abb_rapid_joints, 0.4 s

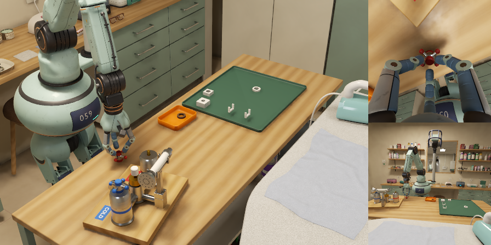R joints 17 31 128 4 17 131, 357 -112 50, 0 0 -100, -88 -48 0, 26, tips 0 -21 146, 18 10 147, -18 11 147. Torso joints 317. Base. Camera 1333 -1040 996, -51 67 -54, 81 59 -2
MoveAbsJ [16.9,30.7,128.0,3.8,17.1,131.0], vmax, fine, tool0;
g_MoveTo 26.0;
Set_thumb [0.0,-20.9,146.4];
Set_index [18.2,10.5,146.8];
Set_middle [-18.2,10.7,146.7];
Set_torso [317.0];
Set_base [0.0,0.0,0.0];

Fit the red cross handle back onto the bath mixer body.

MoveAbsJ [16.9,32.7,127.8,4.4,15.4,130.3], vmax, fine, tool0;
g_MoveTo 26.8;
Set_thumb [0.0,-21.4,146.4];
Set_index [18.5,10.6,147.0];
Set_middle [-18.5,10.9,146.8];
